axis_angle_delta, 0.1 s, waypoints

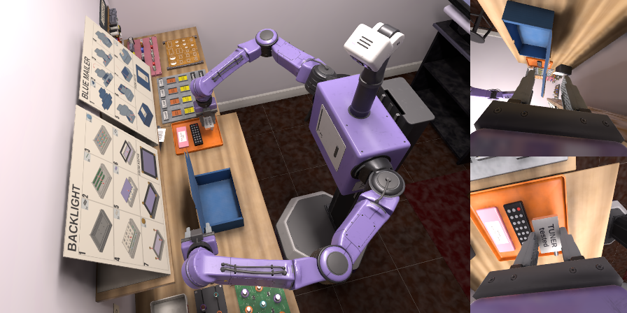R 518 -380 80, 1 0 -100, -100 -2 -1, 41. L 632 205 251, 0 -76 -64, 100 0 0, 50. Base. Camera 556 615 1184, -8 -57 -82, -97 23 -6

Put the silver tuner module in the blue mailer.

right position: 0.9 9.2 2.9; rotation: 0.00 0.00 -1.00 35.0; gripper: 3.4
left position: 0.0 0.1 0.0
base: 0.0 0.0 0.0
